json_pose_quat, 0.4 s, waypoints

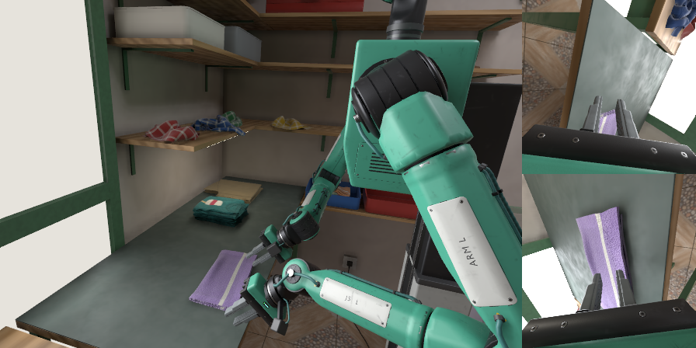R 385 -26 854, 73 13 -67, -67 -5 -74, 22. L 343 227 856, 74 7 -67, 66 13 74, 22. Base. Camera 128 765 1387, 29 -92 -28, -95 -31 5
{"right": {"position": [0.385, -0.026, 0.854], "rotation": [0.321, -0.681, 0.608, -0.251], "gripper": 0.022}, "left": {"position": [0.343, 0.227, 0.856], "rotation": [0.280, 0.591, 0.698, 0.291], "gripper": 0.022}, "base": [0.000, 0.000, 0.000]}

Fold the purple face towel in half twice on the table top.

{"right": {"position": [0.387, -0.020, 0.854], "rotation": [0.319, -0.682, 0.608, -0.253]}, "left": {"position": [0.345, 0.233, 0.854], "rotation": [0.281, 0.591, 0.699, 0.289]}, "base": [0.000, 0.001, 0.000]}
